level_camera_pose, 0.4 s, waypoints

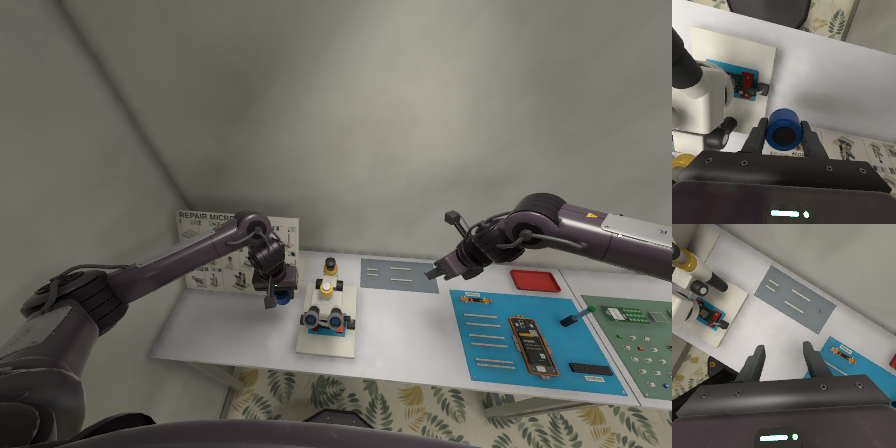R 271 554 341, -15 95 28, 86 -1 52, 54. L -158 670 326, 0 100 1, -100 1 -4, 45. Base. Head 5 48. Camera 837, 0 74 67, 100 0 0
R568639335485595528586499552054 L460667331500600501400501496045 B500500500 E500500

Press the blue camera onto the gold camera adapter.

L476640329501600501408500539035
